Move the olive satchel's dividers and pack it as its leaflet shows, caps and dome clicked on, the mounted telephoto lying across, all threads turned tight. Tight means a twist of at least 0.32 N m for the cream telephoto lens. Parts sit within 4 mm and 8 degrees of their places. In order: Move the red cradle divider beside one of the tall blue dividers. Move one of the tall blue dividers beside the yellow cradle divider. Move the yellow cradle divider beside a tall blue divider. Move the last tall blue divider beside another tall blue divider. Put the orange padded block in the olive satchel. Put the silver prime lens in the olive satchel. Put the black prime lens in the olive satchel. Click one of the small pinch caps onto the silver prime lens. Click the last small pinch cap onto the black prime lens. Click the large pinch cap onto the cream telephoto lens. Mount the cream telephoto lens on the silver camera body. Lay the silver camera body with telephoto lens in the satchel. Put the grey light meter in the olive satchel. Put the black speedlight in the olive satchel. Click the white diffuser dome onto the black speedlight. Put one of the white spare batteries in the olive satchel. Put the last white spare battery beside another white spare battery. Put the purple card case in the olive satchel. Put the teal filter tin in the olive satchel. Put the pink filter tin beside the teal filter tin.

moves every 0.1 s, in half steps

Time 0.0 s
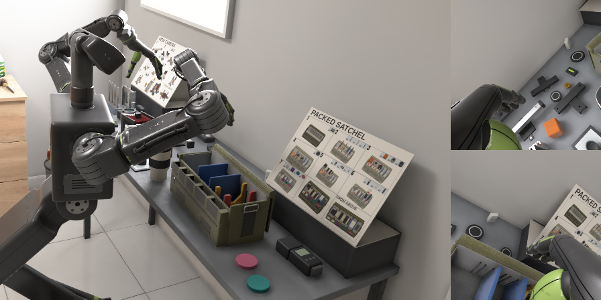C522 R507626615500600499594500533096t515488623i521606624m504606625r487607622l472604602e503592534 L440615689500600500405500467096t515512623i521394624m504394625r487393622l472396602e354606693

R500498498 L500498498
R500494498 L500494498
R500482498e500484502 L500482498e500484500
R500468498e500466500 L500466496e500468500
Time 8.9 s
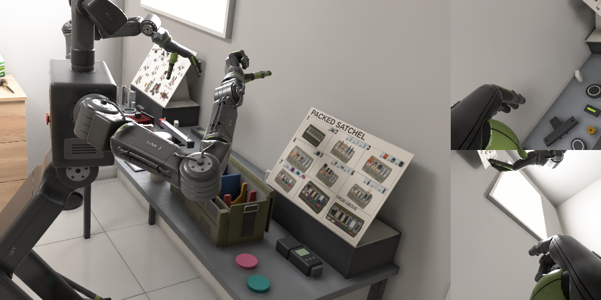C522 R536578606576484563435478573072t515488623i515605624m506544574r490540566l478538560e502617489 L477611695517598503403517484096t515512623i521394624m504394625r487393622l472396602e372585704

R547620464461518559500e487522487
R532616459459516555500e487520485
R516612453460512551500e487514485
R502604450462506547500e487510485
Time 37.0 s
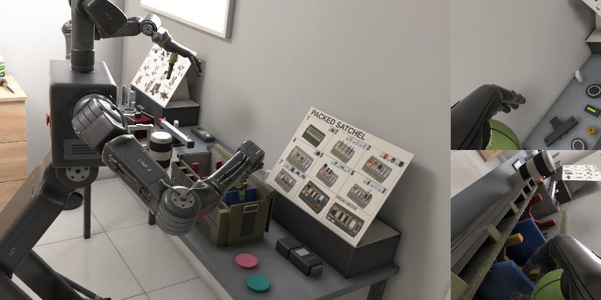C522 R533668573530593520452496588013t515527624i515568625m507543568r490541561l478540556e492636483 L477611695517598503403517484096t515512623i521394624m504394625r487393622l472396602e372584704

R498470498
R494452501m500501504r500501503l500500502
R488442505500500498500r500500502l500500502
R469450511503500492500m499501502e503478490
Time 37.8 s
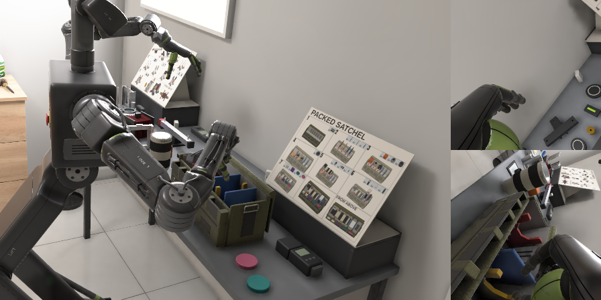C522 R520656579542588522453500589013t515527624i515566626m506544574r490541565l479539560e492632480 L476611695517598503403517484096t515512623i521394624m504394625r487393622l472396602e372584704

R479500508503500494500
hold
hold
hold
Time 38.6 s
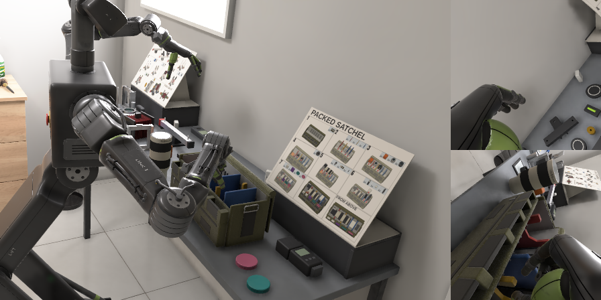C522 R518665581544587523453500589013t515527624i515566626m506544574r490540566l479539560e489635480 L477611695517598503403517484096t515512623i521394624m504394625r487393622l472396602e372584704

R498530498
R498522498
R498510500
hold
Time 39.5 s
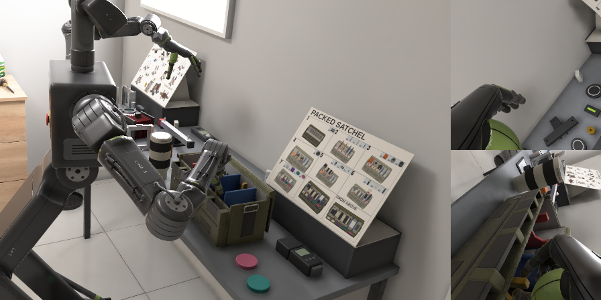C522 R517669581544587524453499589006t515531625i515562626m506544575r490540566l479539560e488637479 L477611695517598503403517484096t515512623i521394624m504394625r487393622l472396602e372584704

Rt500505500i500494500
Rt500505500i501494500
Rt500505500i501494500
Rt500503500i501495500
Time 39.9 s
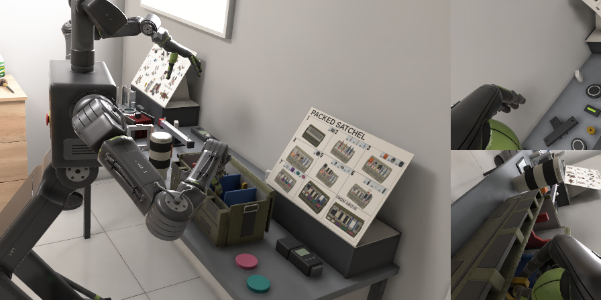C522 R517669581544587524453499589001t515535625i516557626m506544575r490540566l479539560e488637479 L477611695517598503403517484096t515512623i521394624m504394625r487393622l472396602e372584704

Rt501511496i502488495m500500498r500500499l500500499
Rt502522490i504478489m501500497r500500497l500500497
Rt504531485i506471484l501500497
Rm500500497r500500497
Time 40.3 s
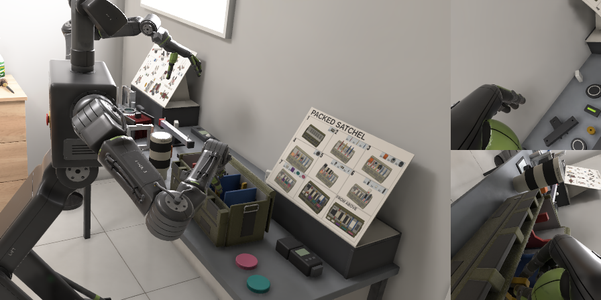C522 R518669581544587524453499589000t515537624i516555625m507544571r490540563l479539557e488637479 L477611695517598503403517484096t515512623i521394624m504394625r487393622l472396602e372584704

Rm500500497r500500497l501501498
Rm500500497l501500498
Rm500500497r500500497l500500498
Rm500500497r500500497l500500498
R498494498
R500470498m500500497r500501498l500501498
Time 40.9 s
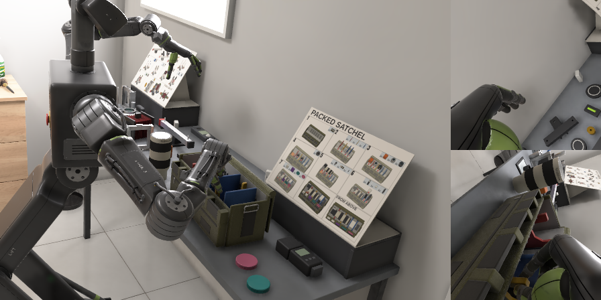C522 R517668581544587524453499589000t515537624i516555625m506544567r490540559l479540554e488637479 L477611695517598503403517484096t515512623i521394624m504394625r487393622l472396602e372584704

R500444498
R498422498
R498410498m500501497r500501498l500501498
R498404498
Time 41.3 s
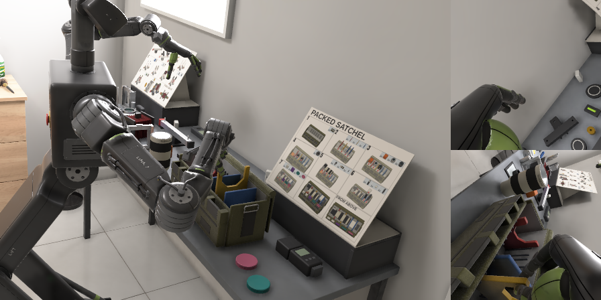C522 R518651581544587524454499589000t515537624i516555625m507545564r490541557l478541552e492632480 L477611695517598503403517484096t515512623i521394624m504394625r487393622l472396602e372584704

R498404498
R490404495500500496500r499502499
R482408496503500494500
R471430516503500494500
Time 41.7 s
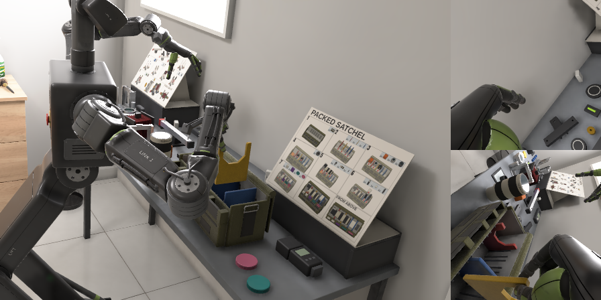C522 R515632581547585525454500589000t515537624i516555625m507545562r490543556l478542551e497625483 L477611695517598503403517484096t515512623i521394624m504394625r487393622l472396602e372584704

R462454543503500494500
R458476567
R457496577
R468522566
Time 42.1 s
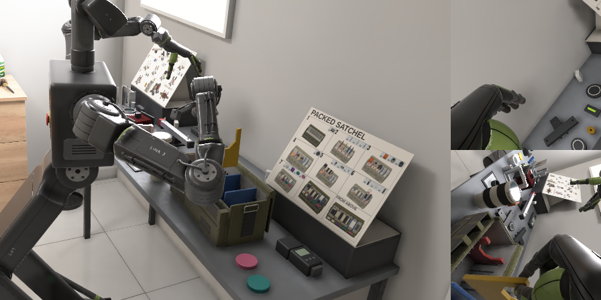C522 R507629595548584525453500589000t515537624i516555625m507545562r490543556l478542551e505623497 L477611696517598503403517484096t515512623i521394624m504394625r487393622l472396602e372584704

R482544547
R494550524
R502544504
R502526498
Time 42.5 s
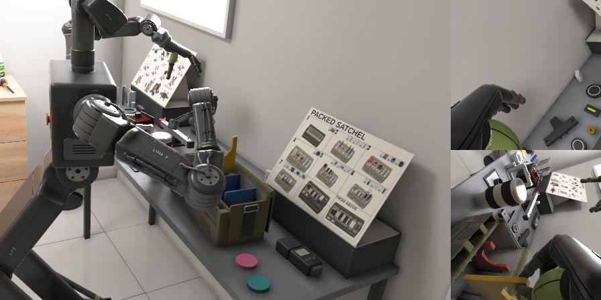C522 R506639600548584525454500589000t515537624i516555625m507545562r490543556l478542551e506629502 L477611695517598503403517484096t515512623i521394624m504394625r487393622l472396602e372584704

hold
hold
hold
hold
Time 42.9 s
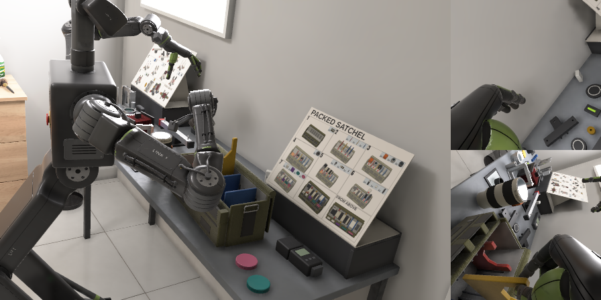C522 R506639600548584525453500588000t515537624i516555625m507545562r490543556l478542551e505630502 L477611696517598503403517484096t515512623i521394624m504394625r487393622l472396602e372584704

hold
R502502500502500502500
R504504502502500504500
hold
R500500498
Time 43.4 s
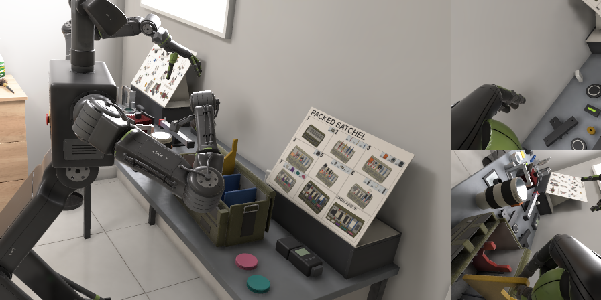C522 R507640601546585526453499588000t515537624i516555625m507545562r490543556l478542551e505630502 L477611695517598503403517484096t515512623i521394624m504394625r487393622l472396602e372584704

hold
hold
R498498498502502500500
R500500496
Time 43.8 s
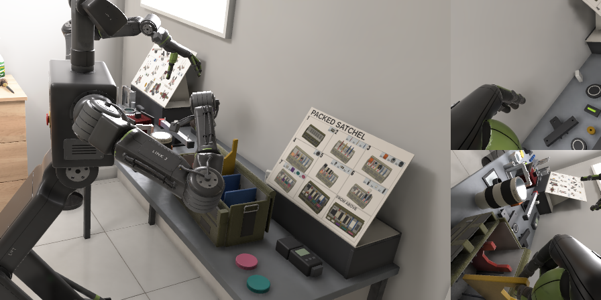C522 R507640601546585526454498589000t515537624i516555625m507545562r490543556l478542551e505631502 L477611695517598503403517484096t515512623i521394624m504394625r487393622l472396602e372584704

R500504496
R498510498
R498514498
R498514498
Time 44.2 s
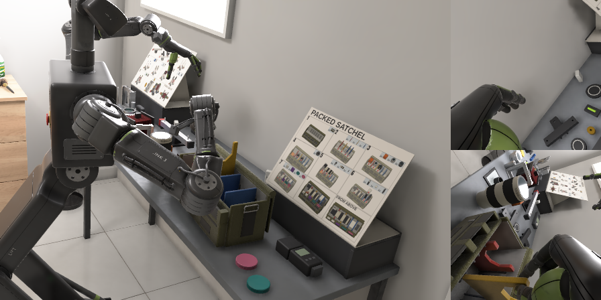C522 R507643601546585526454498589000t515537624i516555625m507545562r490543556l478542551e504632501 L477611695517598503403517484096t515512623i521394624m504394625r487393622l472396602e372584704

R498508496
hold
hold
hold
R498522498
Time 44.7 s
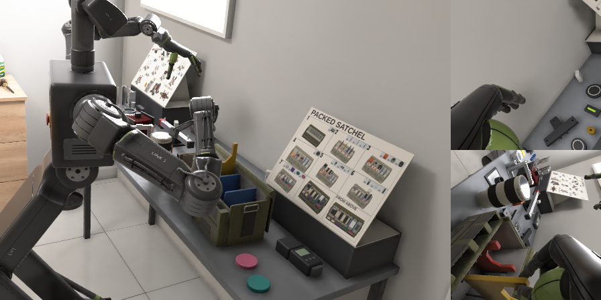C522 R507644601546585526454498589000t515537624i516555625m507545562r490543556l478542551e504633500 L477611695517598503403517484096t515512623i521394624m504394625r487393622l472396602e372584704

R500548498
R500568498
R500578496
R498576496502500500500
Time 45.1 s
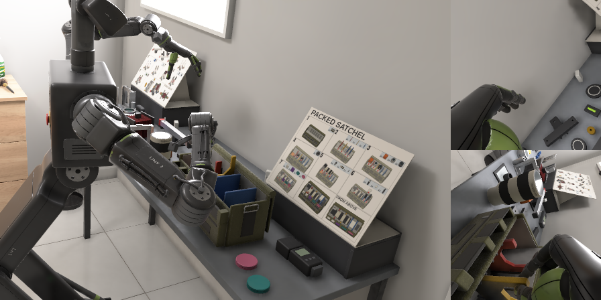C522 R507655601546585526454498589000t515537624i516555625m507545562r490543556l478542551e500639497 L477611696517598503403517484096t515512623i521394624m504394625r487393622l472396602e372584704

R498566496
R498548496
R498530498
R498514498
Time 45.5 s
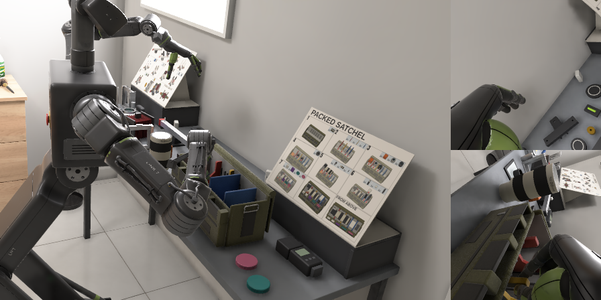C522 R507669601546585526454497589000t515537624i516555625m507545562r490543556l478542551e495644495 L477611695517598503403517484096t515512623i521394624m504394625r487393622l472396602e372584704

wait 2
Rt504523491i504478490
Rt501508498i501492498
Rt500499500i500501500
R498500498t500497500i499503500
Rt500495499i499504499
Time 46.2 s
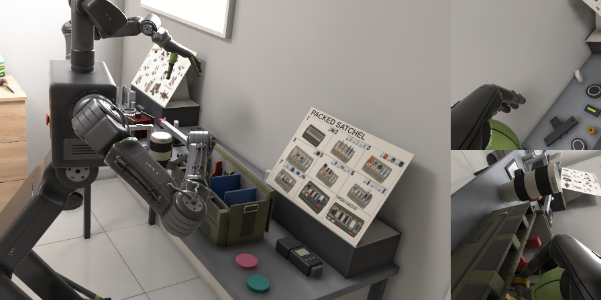C522 R507669601546585527454497589002t515535624i516558626m507545562r490543556l478542551e495645495 L477611695517598503403517484096t515512623i521394624m504394625r487393622l472396602e372584704

Rt500491499i499509499m500499505r500498504l500499504
Rt500493500m500498507r500499504l500499503
Rm500499508r500498507l501498506
R500494498t500499501i500502501m500500504l501499503
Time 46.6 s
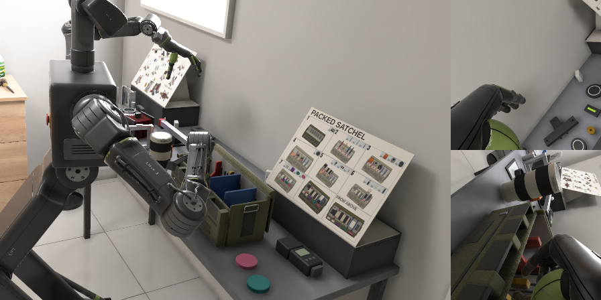C522 R507670601546585527454497589013t515527624i515566625m507544569r490541560l478540555e495645495 L477611696517598503403517484096t515512623i521394624m504394625r487393622l472396602e372584704

R502474496500500502500m500501503r500500504l500500503
R511454493498500504500m500500502r500500502l500500502
R533444485491500511500r500500502l501499502
R554444478486500519500m499500502r500500502l501499502
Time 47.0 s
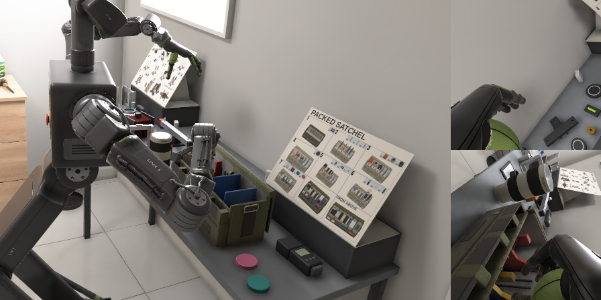C522 R510662599543587524454498589013t515527625i515567626m507544572r490541564l478539558e499640496 L476611695517598503403517484096t515512623i521394624m504394625r487393622l472396602e372584704

R560446477486498523500r500500502
R554456478488498521500m500500502
R531472485493500511500
hold
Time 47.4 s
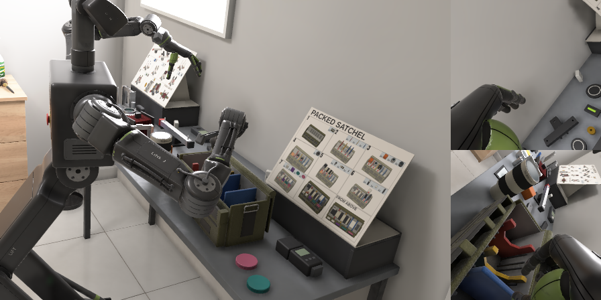C522 R521653595530594517454499589013t515527625i515567626m506544574r490540566l479539560e503632499 L477611696517598503403517484096t515512623i521394624m504394625r487393622l472396602e372584704

R498498498
hold
hold
hold
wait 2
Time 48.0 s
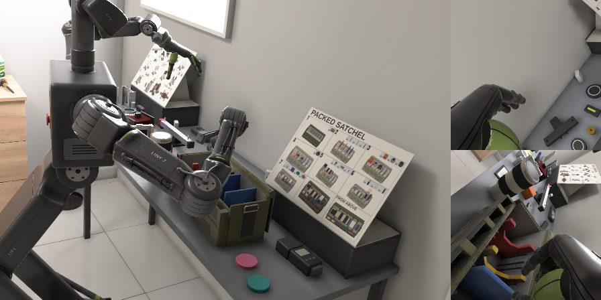C522 R521653595530594516454500589013t515527625i515567626m507544574r490540566l479539560e504632499 L477611695517598503403517484096t515512623i521394624m504394625r487393622l472396602e372585704

hold
R498526498
R500552498498498500500
R500554496
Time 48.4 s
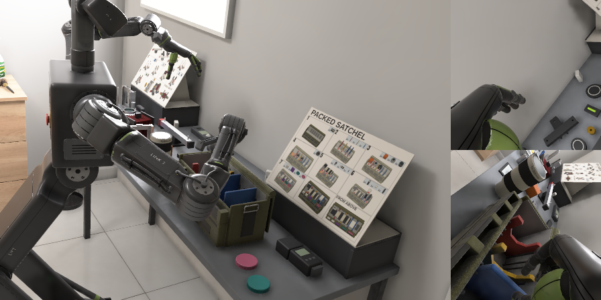C522 R521661595530594516453500588013t515527625i515567626m507544574r490540566l479539560e502635499 L477611695517598503403517484096t515512623i521394624m504394625r487393622l472396602e372585704

R498542498
R498532498
R498524498
R500512496
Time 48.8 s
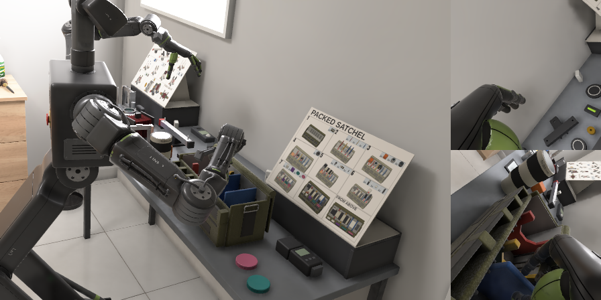C522 R521667595530594516453500588013t515527625i515567626m507544574r490540566l479539560e501638498 L477611695517598503403517484096t515512623i521394624m504394625r487393622l472396602e372585704

hold
R498498498
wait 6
Rt500506500i500494500
hold
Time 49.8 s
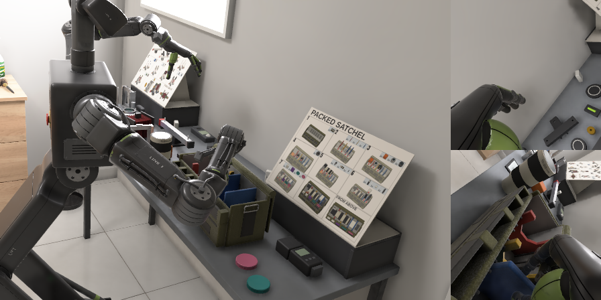C522 R521667595530594516453500588013t515527625i515567626m507544574r490540566l479539560e500638498 L477611695517598503403517484096t515512623i521394624m504394625r487393622l472396602e372584704

Ri500494500
Rt500505500i501493500
Rt500505500i501494500
Rt500505500i501493500
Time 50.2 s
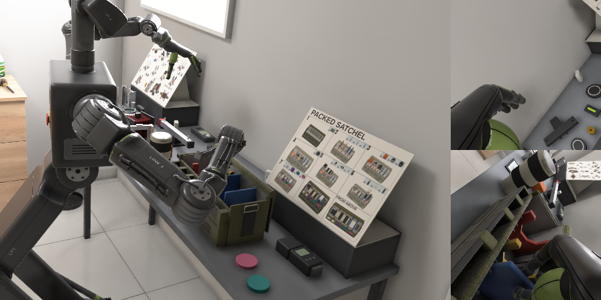C522 R521667595530594516453500588001t515534625i516558626m507544574r490540566l479539560e500638498 L477611695517598503403517484096t515512623i521394624m504394625r487393622l472396602e372584704

Rt500502499i500497499
R498498498t501510496i502488495m500500499r500500498l500500499
Rt503520492i504480491m500500497r500500497l501500497
Rt503526489i505475488
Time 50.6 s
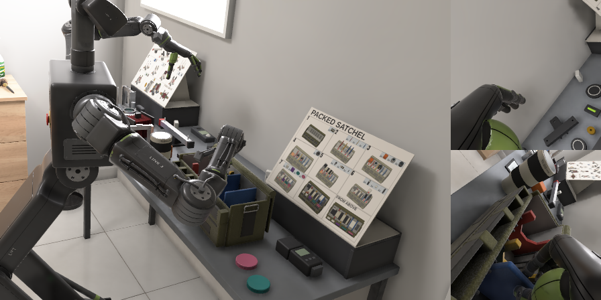C522 R521667595530594516453500588000t515536624i517555626m507544573r490540565l479539558e500638498 L477611695517598503403517484096t515512623i521394624m504394625r487393622l472396602e372584704

Rm500500497r500500497l501501497
Rm500500497r500500497l501501497
Rm500500497
Rm500500497r500500497l500500498
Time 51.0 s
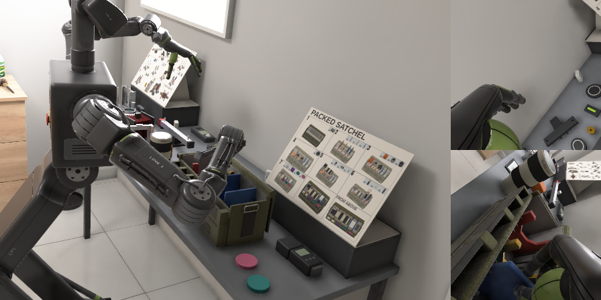C522 R521667595530594516453500588000t515536624i516555625m507544569r490540561l479540555e500638498 L477611695517598503403517484096t515512623i521394624m504394625r487393622l472396602e372585704

hold
R500484498m500500497r500501497l500500498
R498462498
R498438498e516468505
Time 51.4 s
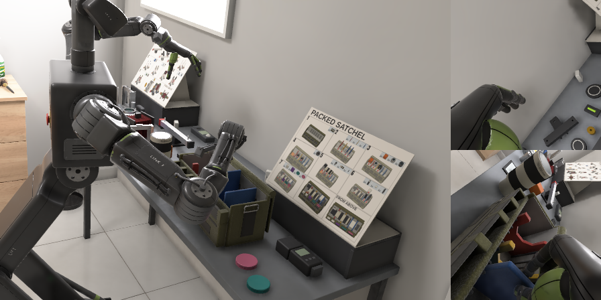C522 R521664595530594516453500588000t515536624i516555625m507544566r490541558l479540553e501637498 L477611695517598503403517484096t515512623i521394624m504394625r487393622l472396602e372585704

R498422498m500500497r500501498l500501499
R500414498
R498412498
R495412494
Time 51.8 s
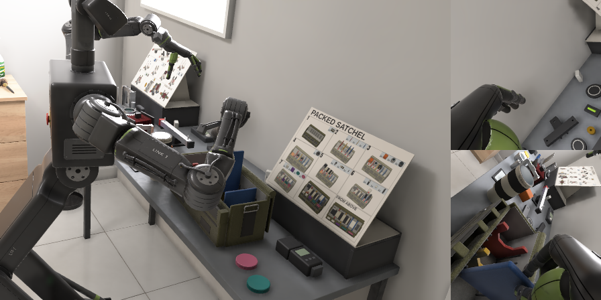C522 R521644595530594516453500588000t515536624i516555625m507544563r490542556l478541552e505629501 L477611695517598503403517484096t515512623i521394624m504394625r487393622l472396602e372584704

R489416485m500501499r499501499l500501499
R495438467
R513468445
R527498444
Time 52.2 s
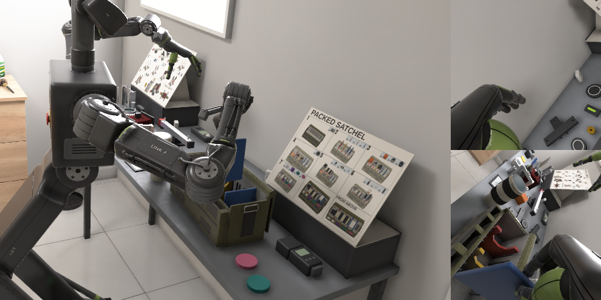C522 R522634587531594516454500589000t514536624i516555625m507545563r489543556l478542551e506623498 L476611696517598503403517484096t515512623i521394624m504394625r487393622l472396602e372584704

R527520466
R519522488
hold
R500500500
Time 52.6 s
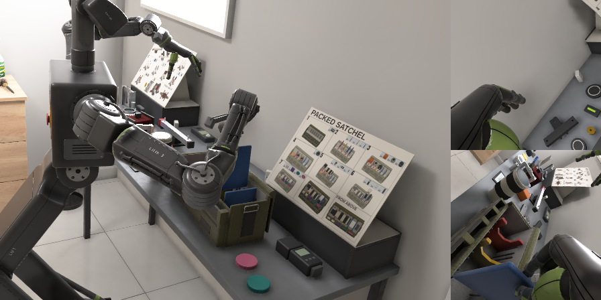C522 R526637585530594516453500588000t514537624i516555625m507545563r489543556l478542551e504624495 L477611695517598503403517484096t515512623i521394624m504394625r487393622l472396602e372584704

hold
hold
R498500500502502500500
R500502504502504502500
